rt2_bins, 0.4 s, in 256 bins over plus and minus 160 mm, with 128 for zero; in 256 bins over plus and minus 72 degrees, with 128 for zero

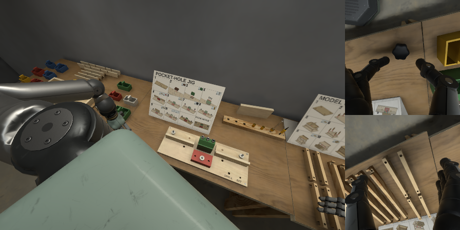R 518 -431 122, 0 0 -100, 0 100 0, 126, tips 0 -75 145, 23 74 147, 0 74 147, -23 74 147. L 202 529 69, 0 0 -100, -4 100 0, 48, tips 0 34 145, 23 -103 129, 0 -32 146, -23 -99 133. Base. Head 42 53. Camera 109 50 732, 45 40 -80, 67 -75 0

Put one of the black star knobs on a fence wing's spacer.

0 128 128 128 128 128 128 0 128 128 128 128 128 128 128 128 128 128 128 128 127 126 121 128 128 128 158 128 128 128 128 128 128 128 128 128 128 128 128 128 128 128 128 128
